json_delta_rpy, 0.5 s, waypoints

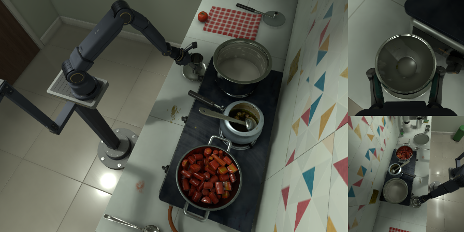R 543 389 69, 58 40 -71, 57 -82 0, 64. Camera 767 -422 1093, -20 41 -89, 94 35 -6

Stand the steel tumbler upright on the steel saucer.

{"arm": {"position": {"x": 0.0, "y": 0.1, "z": -5.5}, "grip": 1.00}}
